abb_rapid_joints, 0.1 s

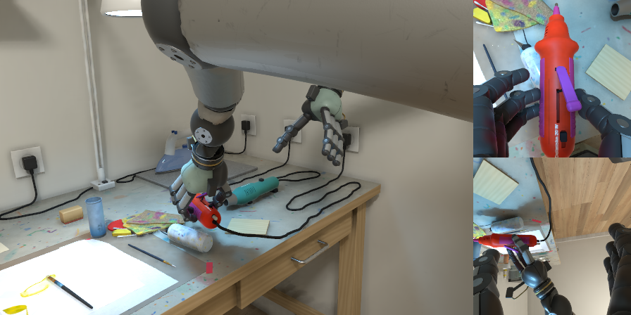R joints 117 44 -127 81 -41 51 -30, 628 -197 211, 0 64 -77, -100 6 6, 126, tips 0 -75 145, 23 74 147, 0 74 147, -23 74 147. L joints 103 6 -122 65 -43 3 -138, 761 -2 104, 48 -19 -86, -40 -92 -2, 35, tips 0 33 146, 23 -35 147, 0 -20 144, -23 -18 143. Torso joints 645. Camera 165 460 420, 69 -67 -27, -70 -71 -4
T_ROB_R: MoveAbsJ [116.9,43.7,-126.5,81.1,-41.4,50.9,-29.9], vmax, fine, tool0;
T_ROB_R: g_MoveTo 126.1;
T_ROB_R: Set_thumb [0.0,-75.3,145.1];
T_ROB_R: Set_index [23.0,73.6,146.7];
T_ROB_R: Set_middle [0.0,73.6,146.7];
T_ROB_R: Set_ring [-23.0,73.6,146.7];
T_ROB_L: MoveAbsJ [102.5,6.1,-121.8,65.1,-43.0,3.0,-137.9], vmax, fine, tool0;
T_ROB_L: g_MoveTo 35.3;
T_ROB_L: Set_thumb [0.0,33.4,146.0];
T_ROB_L: Set_index [23.0,-35.1,146.5];
T_ROB_L: Set_middle [0.0,-19.6,143.7];
T_ROB_L: Set_ring [-23.0,-18.1,143.3];
Set_torso [645.3];

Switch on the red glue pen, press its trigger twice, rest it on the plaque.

T_ROB_R: MoveAbsJ [115.7,43.0,-125.6,81.4,-40.8,49.7,-29.0], vmax, fine, tool0;
T_ROB_L: MoveAbsJ [102.4,5.1,-122.4,63.8,-39.6,7.5,-144.4], vmax, fine, tool0;
T_ROB_L: g_MoveTo 20.3;
T_ROB_L: Set_thumb [0.0,6.6,137.3];
T_ROB_L: Set_index [23.0,-35.2,146.5];
T_ROB_L: Set_middle [0.0,-0.7,136.7];
T_ROB_L: Set_ring [-23.0,-0.1,135.4];
